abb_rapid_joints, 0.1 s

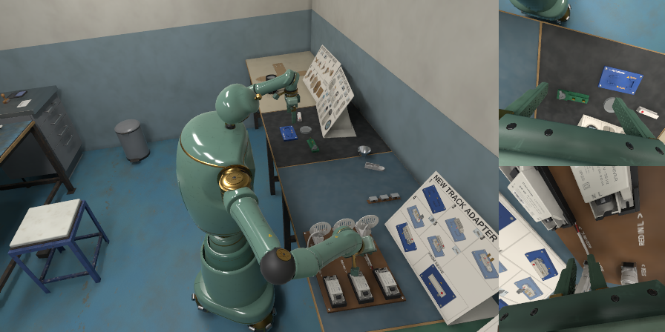R joints 100 79 -112 111 -114 38 126, 518 -359 70, 52 28 -81, -85 22 -47, 20. L joints 56 75 -25 110 148 -149 89, 422 439 214, 0 -1 -100, 0 100 -1, 110. Torso joints 260. Base. Camera 116 -1010 1055, 3 79 -62, 99 -11 -10
T_ROB_R: MoveAbsJ [100.4,79.2,-112.4,111.4,-114.2,38.0,126.5], vmax, fine, tool0;
T_ROB_R: g_MoveTo 20.2;
T_ROB_L: MoveAbsJ [55.8,74.5,-24.8,109.9,147.9,-149.3,89.4], vmax, fine, tool0;
T_ROB_L: g_MoveTo 110.0;
Set_torso [260.3];
Set_base [0.0,0.0,0.0];

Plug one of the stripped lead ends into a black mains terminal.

T_ROB_R: MoveAbsJ [98.5,81.2,-112.0,115.7,-128.1,35.7,139.3], vmax, fine, tool0;
Set_base [-0.1,0.0,0.0];
